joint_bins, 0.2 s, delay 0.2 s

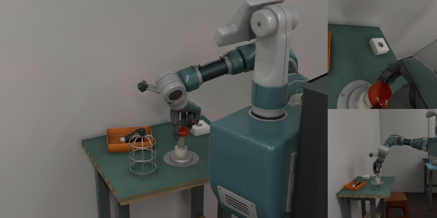R joints 104 43 -110 111 71 -104 137, 513 -199 94, 1 1 -100, 33 -95 -1, 41, tips 15 18 124, 24 74 125, 6 74 125, -10 43 56, -22 41 51. Torso joints 533. Camera -570 863 862, 67 -61 -41, -68 -73 -1

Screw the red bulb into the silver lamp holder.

132 120 120 112 152 126 152 70 128 128 128 128 128 128 128 128 128 128 128 128 128 128 128 127
